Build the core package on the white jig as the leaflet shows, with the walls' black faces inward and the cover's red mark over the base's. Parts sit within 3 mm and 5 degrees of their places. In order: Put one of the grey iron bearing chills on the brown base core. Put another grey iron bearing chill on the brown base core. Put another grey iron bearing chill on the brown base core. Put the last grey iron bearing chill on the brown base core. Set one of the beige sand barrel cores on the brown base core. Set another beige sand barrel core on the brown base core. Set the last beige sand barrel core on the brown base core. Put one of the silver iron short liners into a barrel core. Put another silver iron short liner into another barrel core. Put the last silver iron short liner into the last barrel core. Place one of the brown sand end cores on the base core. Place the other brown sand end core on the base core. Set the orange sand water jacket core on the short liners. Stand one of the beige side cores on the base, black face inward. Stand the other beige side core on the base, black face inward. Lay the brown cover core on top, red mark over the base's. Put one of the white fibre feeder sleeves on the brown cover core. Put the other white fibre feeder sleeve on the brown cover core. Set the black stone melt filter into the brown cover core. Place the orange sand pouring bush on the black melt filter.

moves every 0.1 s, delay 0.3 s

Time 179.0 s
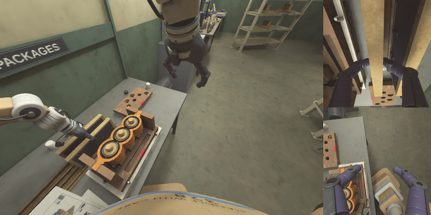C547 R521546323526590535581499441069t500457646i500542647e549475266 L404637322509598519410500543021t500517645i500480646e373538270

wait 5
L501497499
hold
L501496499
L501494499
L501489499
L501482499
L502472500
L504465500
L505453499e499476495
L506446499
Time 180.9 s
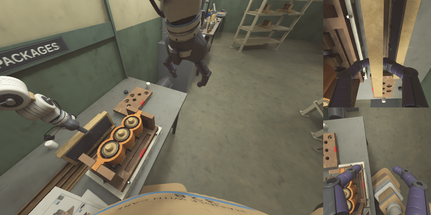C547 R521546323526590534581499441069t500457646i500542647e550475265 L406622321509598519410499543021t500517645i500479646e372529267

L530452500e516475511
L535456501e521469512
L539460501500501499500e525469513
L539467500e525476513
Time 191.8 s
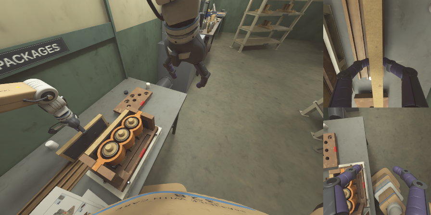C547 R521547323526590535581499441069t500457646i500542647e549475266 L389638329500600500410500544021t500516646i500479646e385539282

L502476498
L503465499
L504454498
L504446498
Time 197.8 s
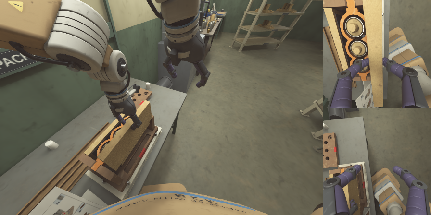C547 R521546323526590535581499441069t500457646i500542647e548475265 L471587307499600500590501456021t500516646i500479647e428492282

L497495492e498498498
L499497494e500501500
L500500497e502503502
L501502499e504504503
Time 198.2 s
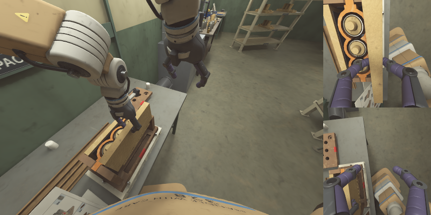C547 R521546323526590535581500441069t500457646i500542647e548475266 L470590306499600500590501456021t500516646i500479647e427493283

L501503499e504504503
L501499499e503502502
Le502500500
hold
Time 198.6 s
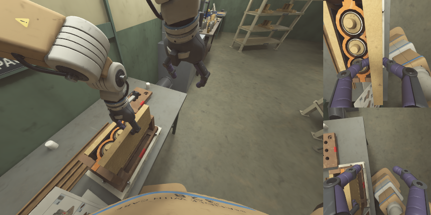C547 R521546323526590535581500441069t500457646i500542647e548475266 L470592305499600500590501456021t500516646i500479647e427494283

hold
L501505500
L502517501
L502523501500500501500
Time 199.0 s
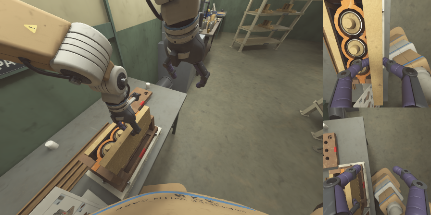C547 R521547323526590535581500441069t500457646i500542647e548475266 L470594305499600500590501456021t500516646i500479647e427494284

L501523500
L501522499e507518510
L501521498e508516508
L502515498e507512506
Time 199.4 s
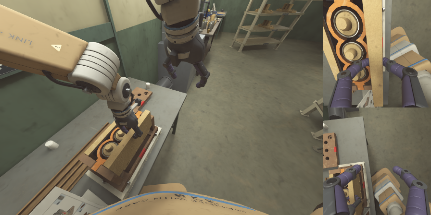C547 R521547323526590534581499441069t500457646i500542647e548475266 L470603306498600499590501456021t500516646i500479647e429499288

L502509498501500501500e507509504
L503505498501500502500e510505502
L504503497502500503500e515505501
L506502496503500504500e518503500
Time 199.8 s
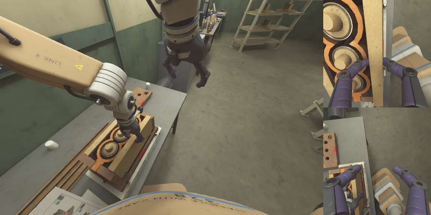C547 R521546323526590535581500441069t500457646i500542647e548475265 L471612306498600500590502456021t500516646i500479647e432506291

L507502495503500505500e520505500
L505501496502500504500e516505500
L502501496e510504500
L500501496e506503500
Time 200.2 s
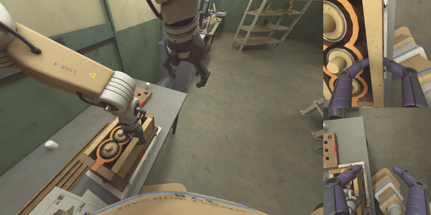C547 R521546323526590535581500441069t500457646i500542647e548475266 L472616305493600503590508456021t500516646i500479646e437508292

hold
L499495498
Lt500471484i500542476
R500501499t500506500i500494500 L499499498t500478489i500533484
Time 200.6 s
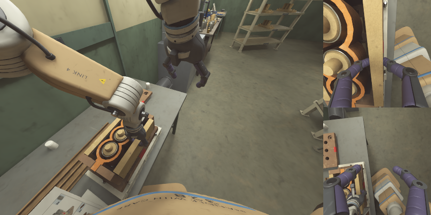C547 R520546323526590535581500441069t500457646i500542647e548475266 L473618305490599504589511456021t500517646i500480646e441510292

R500513501500498502500t500512500i500488500 Lt500492497i500512496
R501527505501495503500t500512500i500488500 Lt500501500i500499500
R502542510501493504500t500512500i500488500 Lt500503500i500497500
R502552511500492506500t500507499i500489498 Lt500504500i500495500
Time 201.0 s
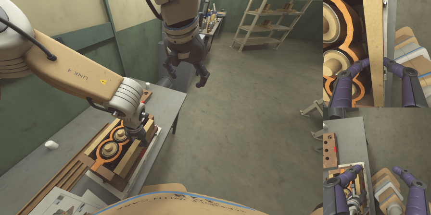C547 R520547323525590535581500441064t500460646i500540647e548476266 L473619305490599504589511456021t500517646i500480647e442510293

R501558512500491507500t500503500i500496500
R501558512501490507500t500508498i500487497 L498500499
R501559512500490507500t500517495i500477492e514528534 Li500496500
R501561513500490508500t500503500i500495499e513533533
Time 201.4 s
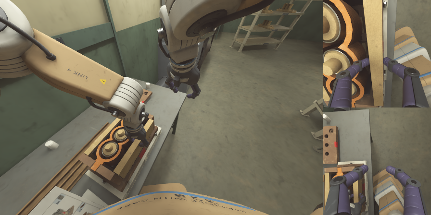C547 R521566328516592537586505450036t500473645i500526646e555480277 L473618305490599504589511456027t500521646i500478647e442510293

R501561513500490508500t500494502i500509503e514538533 L496497500i500495500
R501559513500490508500e521549536 L494494501i500494500
R501561513500489507500e528561537 L492493501
R501560514500490507500e532568531 L492492501i500493501
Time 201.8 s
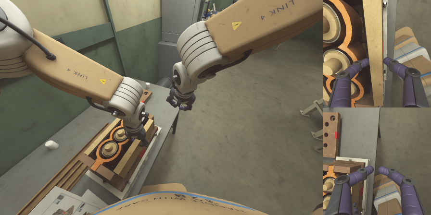C547 R521589333503593538591513461009t500485643i500510642e560492292 L473618305490599504589511456029t500522646i500477646e441510293

R501559513499490507500e530565521 L495483501500499500500i500492502
R502561514499490507500i500501500e528564513 L497474503501498500500t500507500i500486502
R502559514499490507500e524563507 L494471515503493497500t500519500i500478500
R503556513499491506500e519558501 L488474531505487494500t500530500i500474500
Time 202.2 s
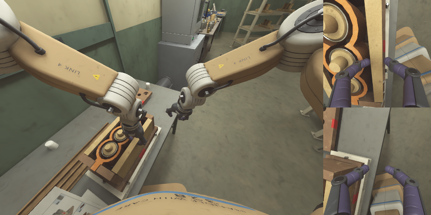C547 R521618339487593535594523475034t500475646i500525647e570515305 L471615306490599504589511457029t500523646i500477645e439508292

R502548512500492505500e510549498 L482485545507482493500t500537499i500468499
R501536509501495504500e505538496 L480497551508482493500t500528499
R501521505e503525496 L479504554508481494500t500515499i500486499e482521510
R501506501501499501500e502511498 L479506554509481494500t500505500e484526511
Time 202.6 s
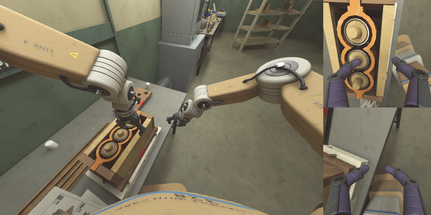C547 R521642345475592530594530487035t500474646i500525647e579540309 L468604315495600508595507469078t500546647i500452647e432502289

L479508554510481495500e487531512
L480509554511482495500e493530511
R500498499500500500500 L481512551511482496500e500529510
R500499499 L483516544510484497500
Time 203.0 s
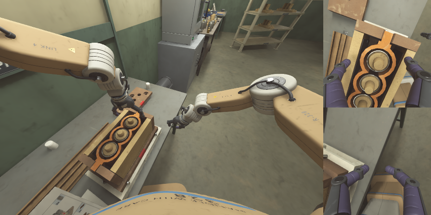C547 R522650346471591529594533490035t500474646i500525647e581550307 L460606338500598519600500496118t500567646i500433646e425508292

L488521533508487498500
L493522520506492499500
L497514509504496500500
hold
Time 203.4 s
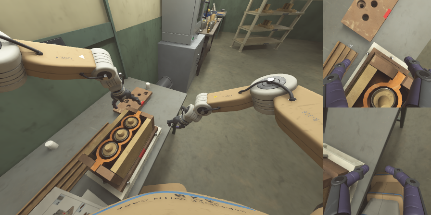C547 R522650346471591529594533490035t500474646i500525647e581550307 L453612359499595531598494521119t500568646i500433646e424520296

R500498499
hold
hold
L500499498
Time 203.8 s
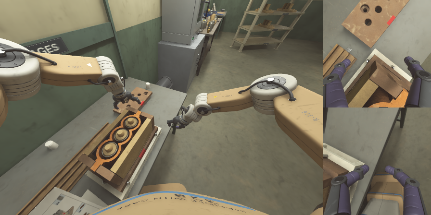C547 R522650346471591529594533490035t500474646i500525647e581550307 L451617363498594535596492526118t500568646i500433646e425526297

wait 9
R499498500 L499499498
hold
hold
hold
B501498501
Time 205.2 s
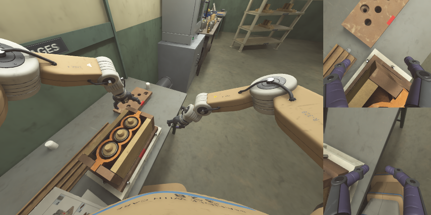C547 R521650347471591529594533490035t500474646i500525647e581550307 L452617363498594535596492526118t500568646i500433646e425526297

B504495505
B507489512
L500499500 B510483518
B514477525
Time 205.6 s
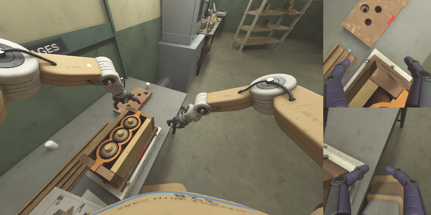C547 R521650347471591529594533490035t500474646i500525647e581550308 L452618363498594535596492526118t500568646i500433646e425526298

B518472531
B522467536
B525462542
B528457547
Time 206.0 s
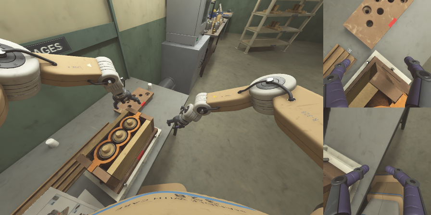C547 R521650347471591529594533490035t500474646i500525647e581550308 L451618364498594535596492526118t500568646i500433646e426526298

B531454551
B534450555
B536447559
B538443563
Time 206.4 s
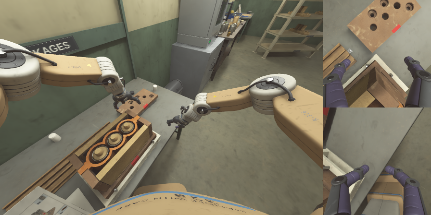C547 R521650347471591529594533490035t500474646i500525647e581550308 L451618364498594535596492526118t500568646i500433646e426526298

B539442564
B542439567
B543438569
B543438569
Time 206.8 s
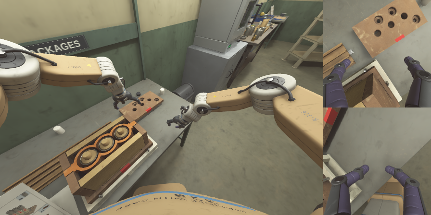C547 R521650347471591529594533490035t500474646i500525647e580550308 L451618363498594535596492526118t500568646i500433646e425526298

B543438569
B544437570
B541440567
B540441566
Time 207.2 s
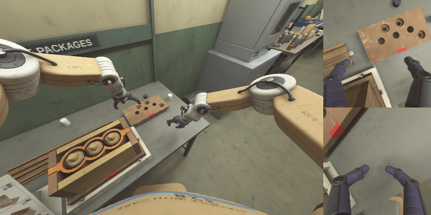C547 R521650347471591529594533490035t500474646i500525647e580550307 L451618363498594535596493526118t500568646i500433646e425526297

B540442565
B538444562
B535448557
B533452553
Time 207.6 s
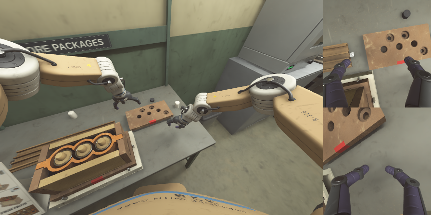C547 R521650347471591529594533490035t500474646i500525647e580550308 L451618363498594535596492526118t500568646i500433646e425526298

B530456549
B527460545
B523464540
B520468534
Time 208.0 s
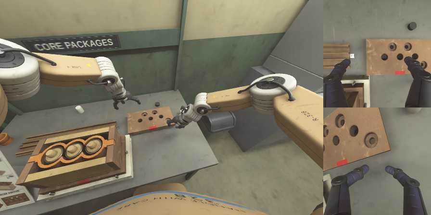C547 R521650347471591529594533490035t500474646i500525647e580550307 L451618363498594535596493526118t500568646i500433646e424526297

B516474528
B513480522
B509485516
B505492509
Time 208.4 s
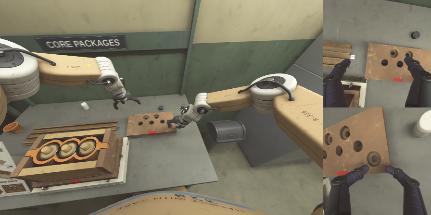C547 R521650347471591529594533490035t500474646i500525647e580550307 L451618363498594535596492526118t500568646i500433646e424526297

hold
hold
hold
hold
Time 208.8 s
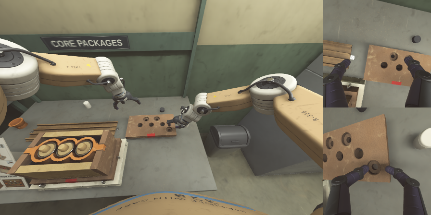C547 R521650346471591529594533490035t500474646i500525647e580550307 L451618363498594535596492526118t500568646i500433646e424526297

hold
hold
hold
R506502494500502500500 L501510498e501515502
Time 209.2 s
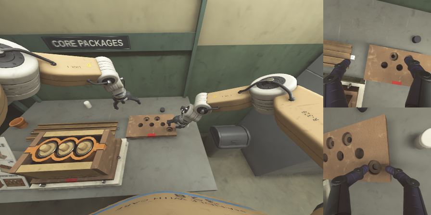C547 R521650347471591529594533490035t500474646i500525647e581550308 L451617363498594535596492526118t500568646i500433646e425526298

R512506491500503500500 L502524498500501500500e505527504
R510505492 L504538498
L505543499501501500500
L505549498e513544499
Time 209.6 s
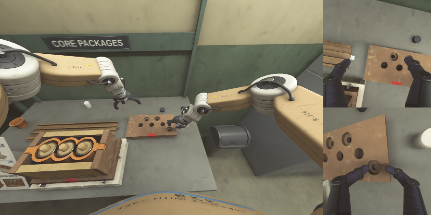C547 R521650347471591529594533490035t500474646i500525647e581550307 L451618363498594535596492526119t500568646i500433646e425528298

L505546499501501499500e514544497
L505541498e516542495
L503530498501501500500e515533494
L502516497
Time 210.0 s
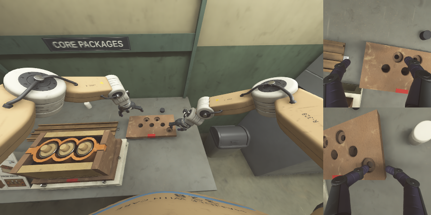C547 R524653345472591530594533488035t500474646i500525647e583552307 L453638363498594535597493524118t500568646i500433646e429543299

L500505498
hold
hold
hold
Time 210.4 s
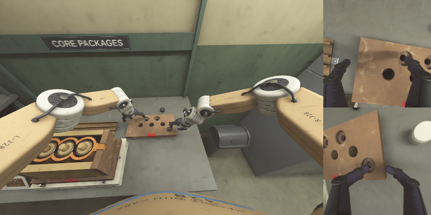C547 R524652345472591530594533488035t500474646i500525647e584551307 L455650363499594535597492523118t500568646i500433646e433555297

hold
hold
L499498497
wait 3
R500507499500501500500 L499507498
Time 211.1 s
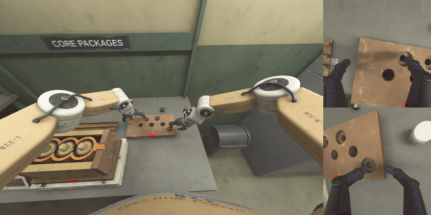C547 R524652345472591530594533488035t500474646i500525647e583551307 L455651363499594535597492523118t500568646i500433646e433555297

R500516499 L500515498
R500518499 L500518497
R500513499 L499514498500500500500
R500510499 L499511498
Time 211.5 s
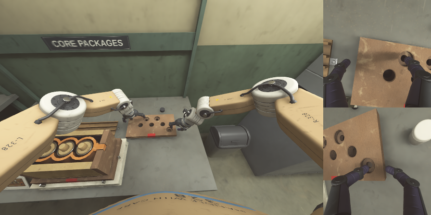C547 R525654345472591530594533487035t500474646i500525647e583552307 L455653363499594535597492523118t500568646i500433646e434556296

R500509498t500504500i500495500 L500508497t500493500i500506500
R500505499 Lt500487500i500512500
Rt500504500i500495500 L499501496i500512500
R500500499t500499500i500495500 L498501496500500500500t500490500i500512500
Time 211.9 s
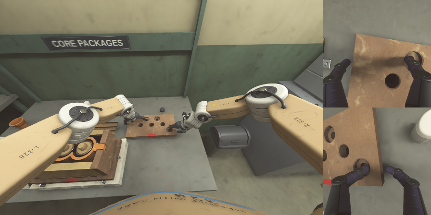C547 R524660345472591530594533487034t500474646i500525647e581557306 L455660364499594535597492523118t500568646i500433646e441564293

Ri500495500 L497500496t500496502i500509502
Ri500495500 Li500510502
Ri500495500 Lt500491502i500513502
Ri500494500 Lt500488502i500514501
